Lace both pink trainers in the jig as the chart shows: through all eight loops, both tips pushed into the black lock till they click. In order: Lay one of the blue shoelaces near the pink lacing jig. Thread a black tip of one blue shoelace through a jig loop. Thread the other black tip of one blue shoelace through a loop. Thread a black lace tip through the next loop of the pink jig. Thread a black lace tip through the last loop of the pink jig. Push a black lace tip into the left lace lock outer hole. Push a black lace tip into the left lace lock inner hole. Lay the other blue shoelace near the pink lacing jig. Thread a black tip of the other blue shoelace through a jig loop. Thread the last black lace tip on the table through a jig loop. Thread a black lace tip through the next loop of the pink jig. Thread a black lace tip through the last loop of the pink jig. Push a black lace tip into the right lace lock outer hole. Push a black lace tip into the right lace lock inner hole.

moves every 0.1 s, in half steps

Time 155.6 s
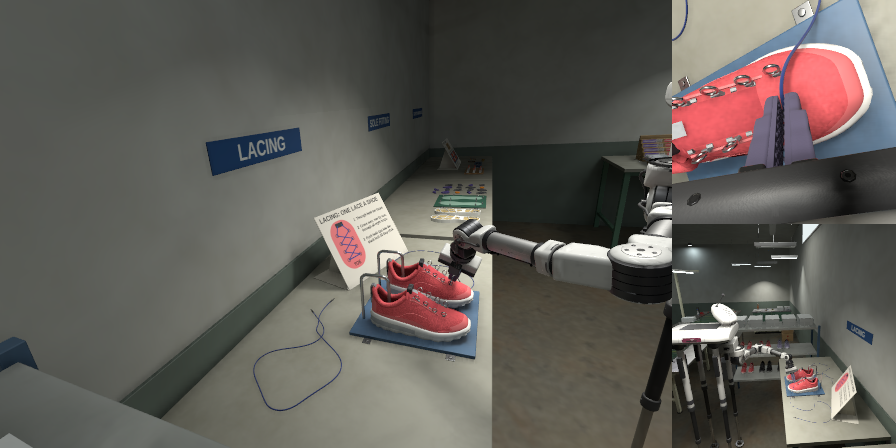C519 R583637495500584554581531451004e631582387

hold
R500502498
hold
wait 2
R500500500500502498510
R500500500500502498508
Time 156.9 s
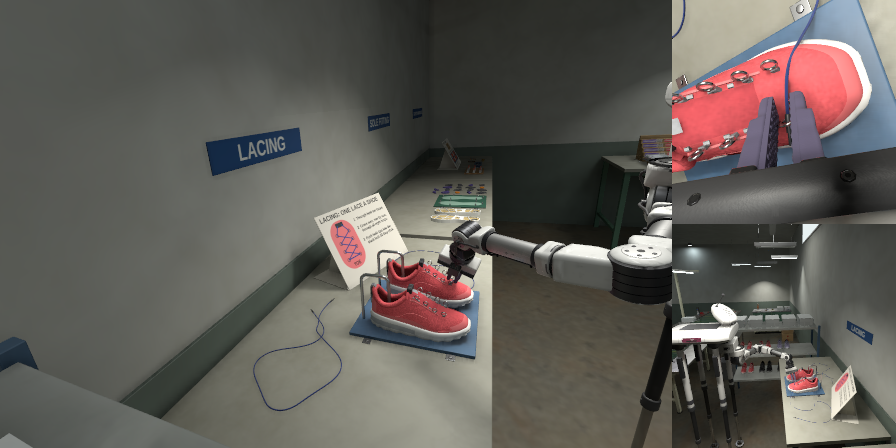C519 R583637495501584554581531450012e631582387

R499486492
R501484490
R501486492
hold
hold
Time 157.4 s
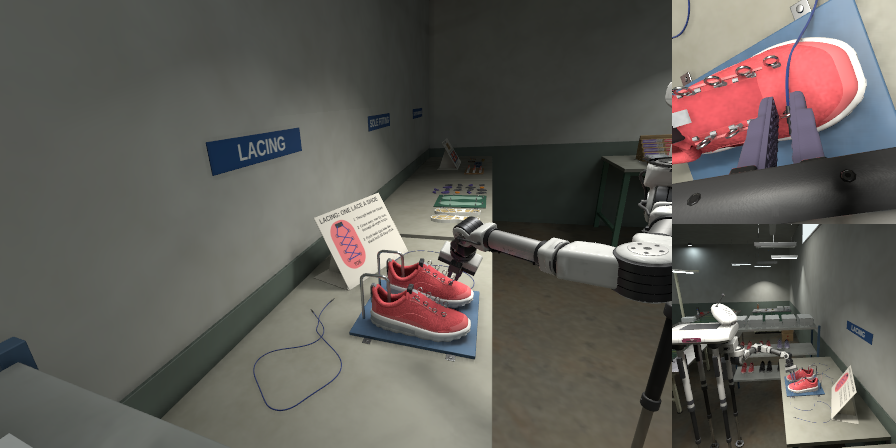C519 R583634493501584554581531450012e632580386

R500500500
hold
R498500498498498500506
R490504487493494505500
R485510478485488510500
R480516475481486511500
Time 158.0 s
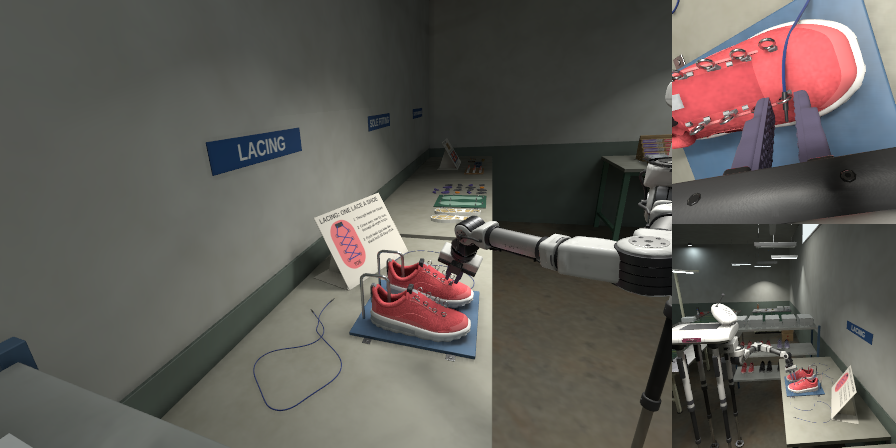C519 R581636490494588548583531453018e632577385

R481518481483488511500
R487522494491492507500
R495520505496496503500
R499514506
hold
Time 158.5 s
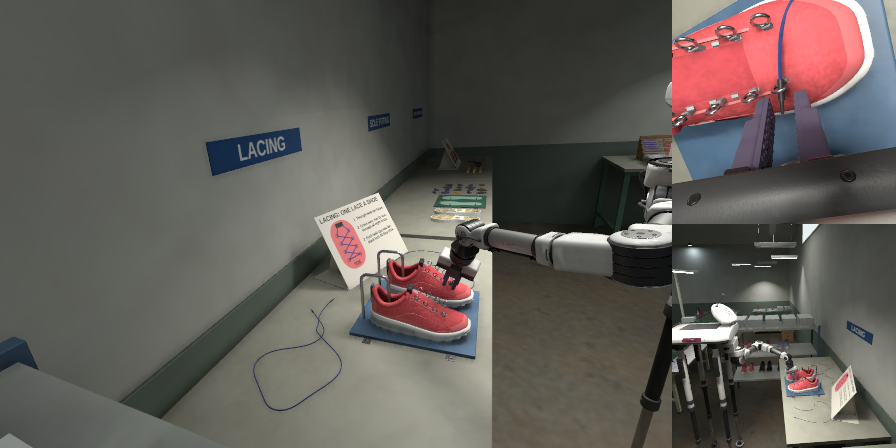C519 R578640489489590542584531455018e630574387

hold
R500498500500500500482
hold
hold
hold
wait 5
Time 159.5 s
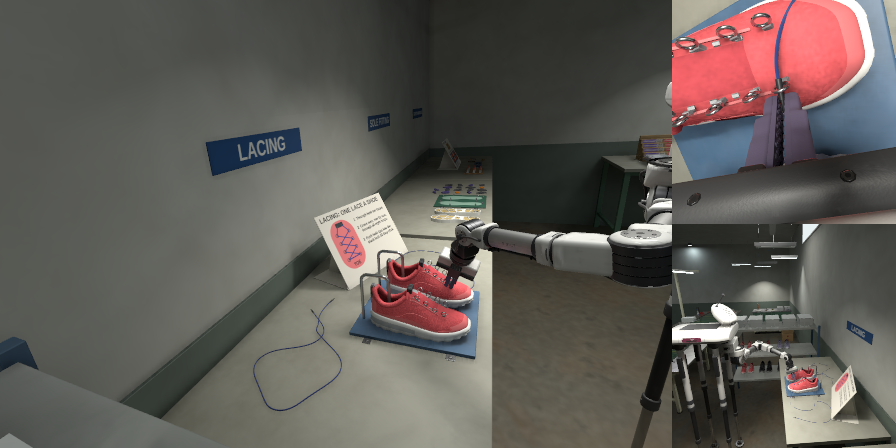C519 R578640489489590542584531455004e630574387

hold
hold
hold
R497506494504498499500
R496512488510494497500
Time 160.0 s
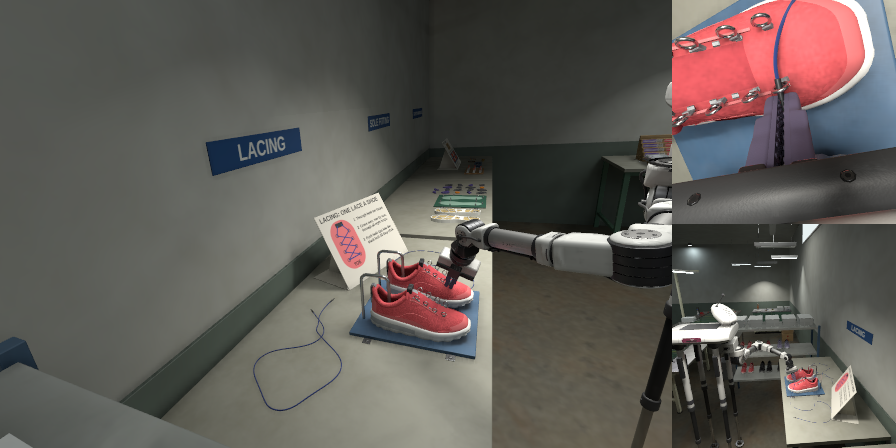C519 R578640489489590543584532456003e630575387

R496520484523486489500
R496528484534478481500
R496528488537476478500
R497522492534478481510
R497512496521486489507
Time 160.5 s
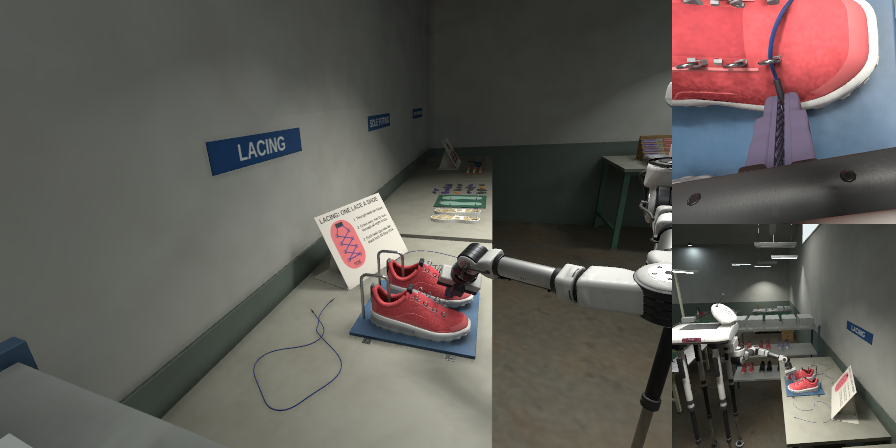C519 R577646486492577563594527479004e640591380

R500504498
hold
hold
hold
hold
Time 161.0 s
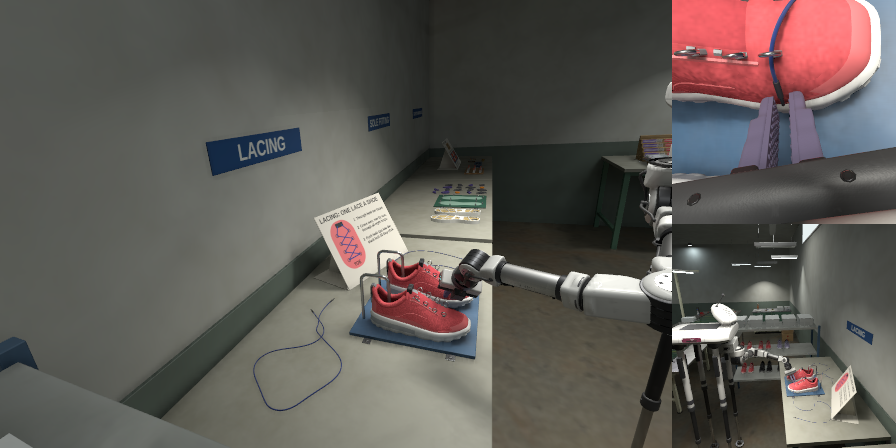C519 R577646486491575566595526482011e641593379

hold
hold
R501490496
R502480490498502500505
R504468489492512501500
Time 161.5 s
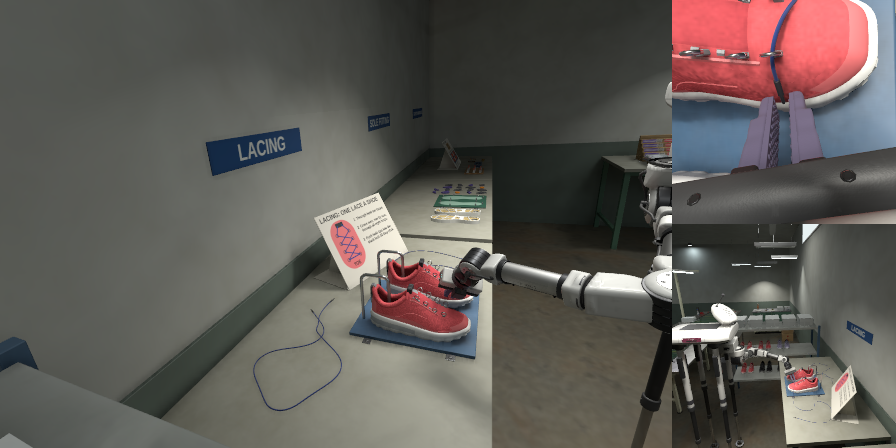C519 R577644484492575565595526482011e642592378

R509462495482526505500
R516462510465548507500
R517466522451564509500e418416573
R521468531443576512500
R521470535445580514500
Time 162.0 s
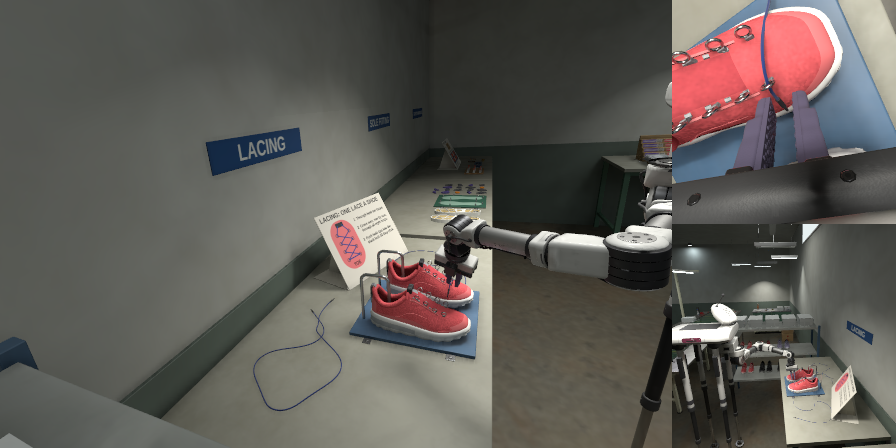C519 R581635488509593536574518435016e627574391

R523472543454584515500
R523480549466586513500
R525490557479592509500
R527500563491596505500
R526508565499598504500
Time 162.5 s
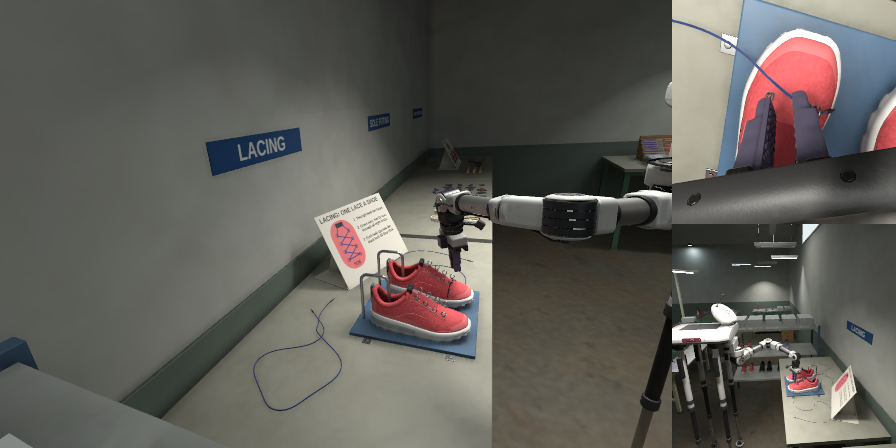C519 R588631501511599501501501400016e614563417

R524514567502598502500
R522516567502598502500
R520518568502598502500
R522516567502600502500
R526514567502600502500
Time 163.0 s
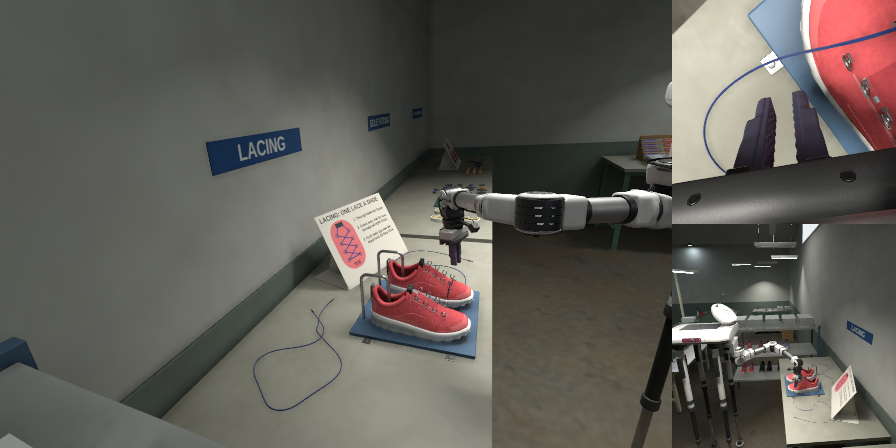C519 R594635519507600494422501437016e609566434

R532510568504604501500
R537506569504606499500
R537504569504606499500
R534506568504602499500
R534506566504600499500e502518554
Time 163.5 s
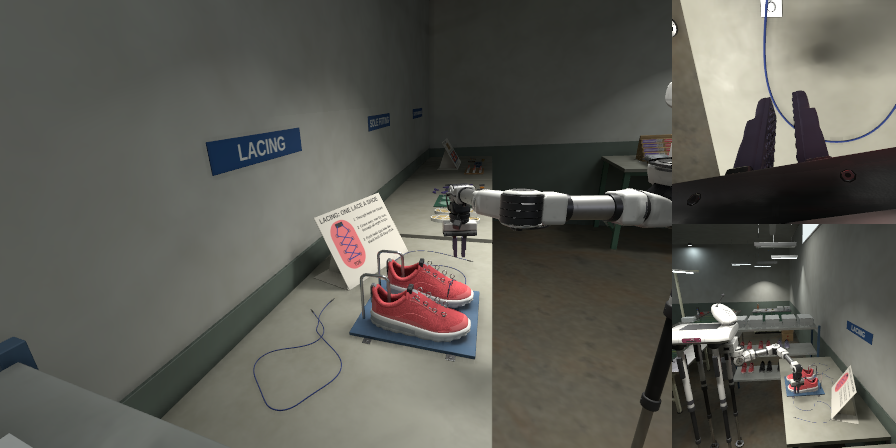C519 R602637537500600494403502526016e608568450

R534508566504600499500e504516554
R534512564504600499500
R533516562502600498500
R533520562502600498500
R531526562501600496500
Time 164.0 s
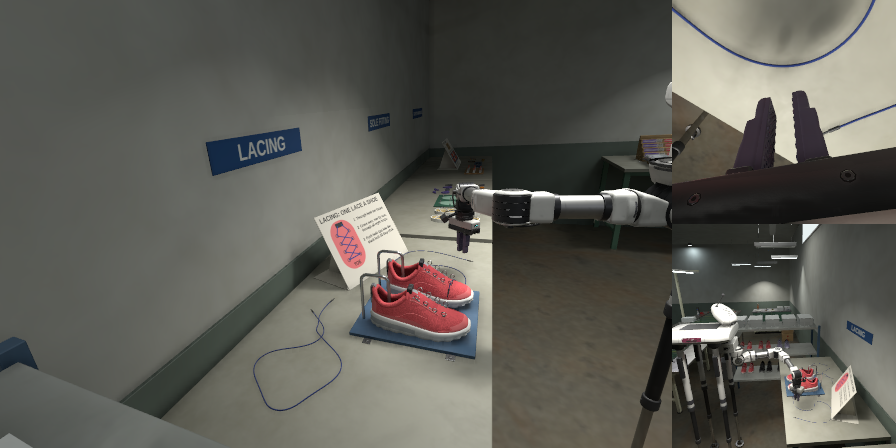C519 R611641553498600498461501592016e610571465

R531528560499600496500
R531526560500600498500
R533526560502598498500
R531528558502594498500
R525532549502582498500
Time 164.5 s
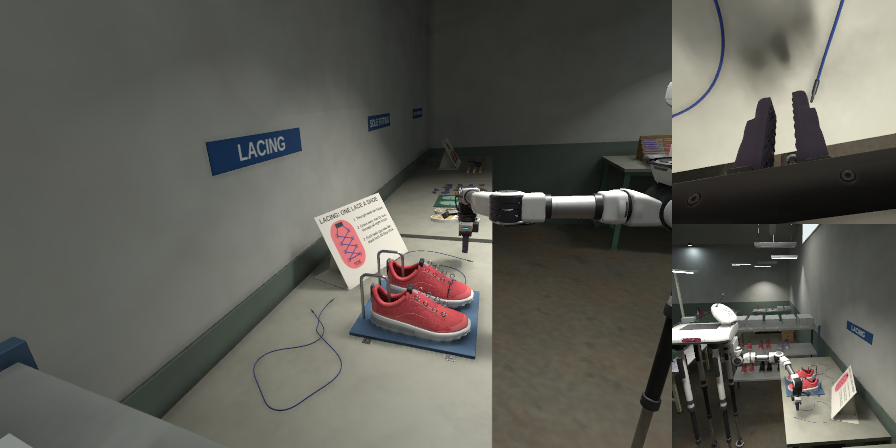C519 R619648569499600500547500588016e614576480

R520534538500564498500
R511532521500538498500
R505526509500516500500
hold
hold
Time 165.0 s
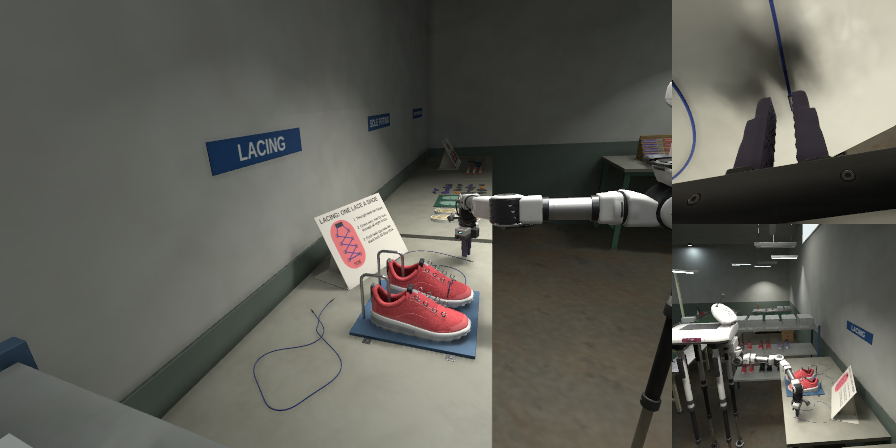C519 R622655575500600500572500569016e617580485

R500500500
hold
R500502500
R502510502
R505520503
R507526503
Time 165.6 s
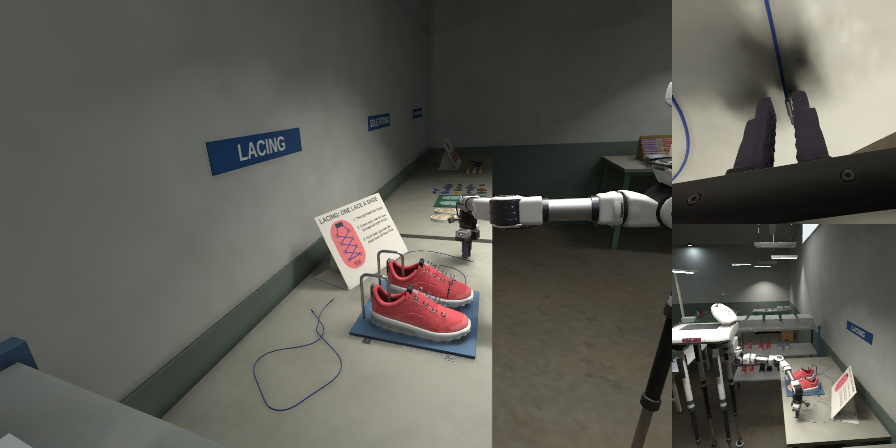C519 R623658575500600500572500569016e618581486

R504526501502502500500
R502522502
R500516500500500500500
hold
hold
R500506500500500500484
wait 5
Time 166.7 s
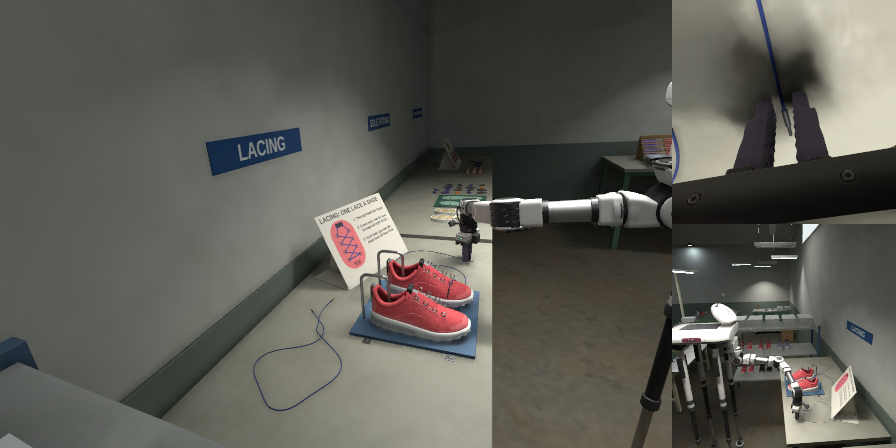C519 R623661575500600501573499569016e618583486

hold
hold
hold
hold
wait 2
R503494495
